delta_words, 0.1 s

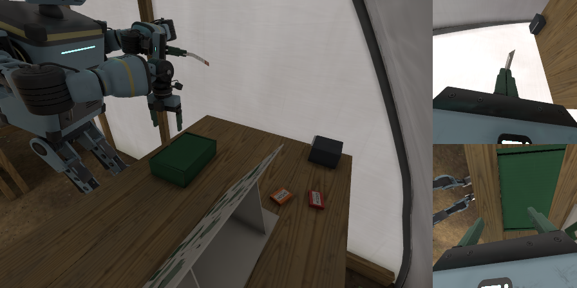R -185 373 681, 0 100 0, 95 0 -32, 94. L -131 144 877, 98 17 4, -17 99 -1, 0. Base. Camera 544, 1 56 83, 100 -1 0

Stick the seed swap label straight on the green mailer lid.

R right 2 down 2 near 2 tipaway 0 L right 3 down 1 near 2 tipaway 0 close 1 B493503509
